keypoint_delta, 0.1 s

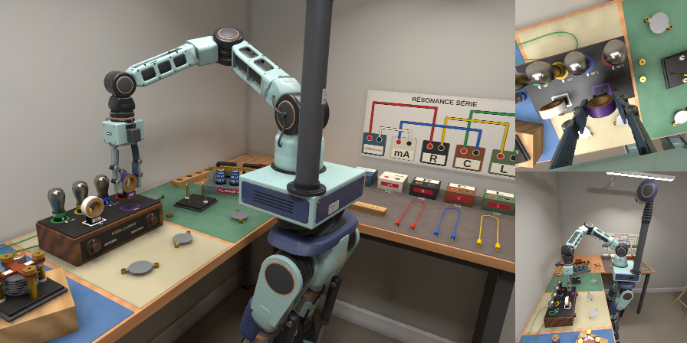R -366 374 1039, 0 100 0, 51 0 86, 53. Base. Camera 536, 1 30 95, 100 -3 0

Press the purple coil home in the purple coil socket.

R500500500507500510495500490
